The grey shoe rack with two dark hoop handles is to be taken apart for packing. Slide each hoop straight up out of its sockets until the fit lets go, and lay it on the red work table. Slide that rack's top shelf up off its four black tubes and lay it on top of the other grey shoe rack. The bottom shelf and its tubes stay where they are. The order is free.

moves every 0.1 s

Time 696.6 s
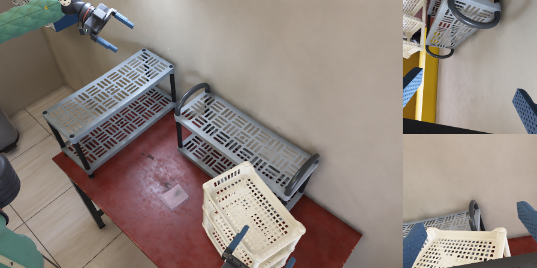C552 R538691324559507581580506441110e459784216 L432681505583550474539481590110e272684473

R499498499 L499498499
Re503494493
Re506485478
Re508478467
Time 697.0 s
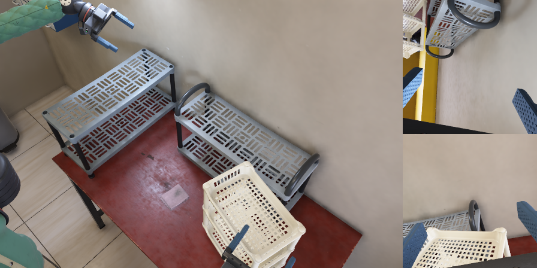C552 R538691324559507580580506441110e459782211 L432681505583550474539482590110e272684473

Re508475466
Re507474467 L499498498
Re507472469
Re507472470
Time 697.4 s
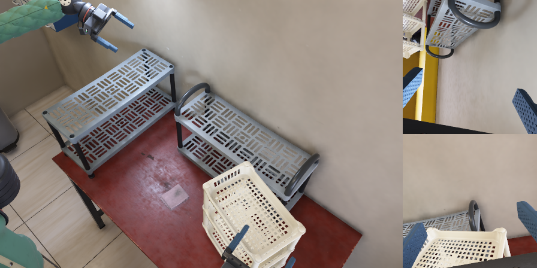C552 R538691324559507580580506441110e462771197 L432681504583550474539482590110e272684473

Re507471472
Re506470473
Re505470474 L498498499
Re505468476
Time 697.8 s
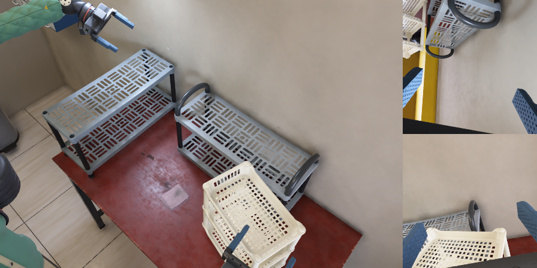C552 R538691324559507580580506441110e464759185 L432681505583550474539482590110e272684473

Re505469479
Re505468480
Re504469482
Re504468483
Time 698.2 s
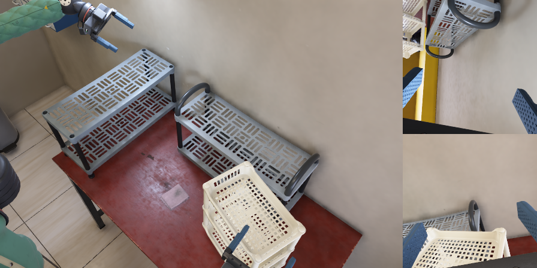C552 R538691324559507580580506441110e465746176 L432681505583550474539482590110e272684473

Re504469485
R498499500499499500460e504470487 L500499497500500500460
R497497513496497501460e513465501 L510502489499497498460
R497496529491494503460e523459515 L523506480497493496460
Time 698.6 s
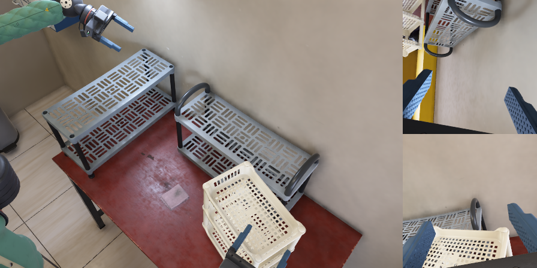C552 R538691328557511582582505443078e467733171 L434682502584548476536482591078e272684473

R497495544487492505460e532452530 L534509474495489495471
R497495550484491506460e534447537 L541510471493486495500
R496494553483489506460e533447543 L543509470490485496500
R496494550483489505460e529451547 L540507472489485496500e524461509
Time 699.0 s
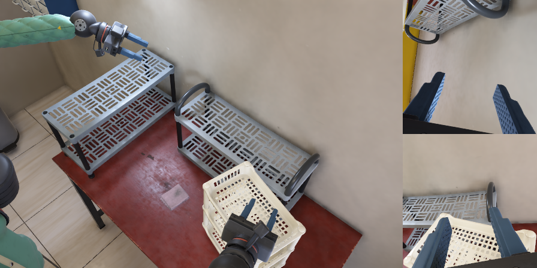C552 R537690349543533584589500454036e480713184 L452687491590541488517492598060e276674475

R495493545485490505460e525458548 L535504475489486497500e527468511
R495494539487492505470 L529502479490487497500e528470510
R495494534488493504500 L525501483490489498500e528462507
R496495528490494503500 L521500486492491498500e529458504
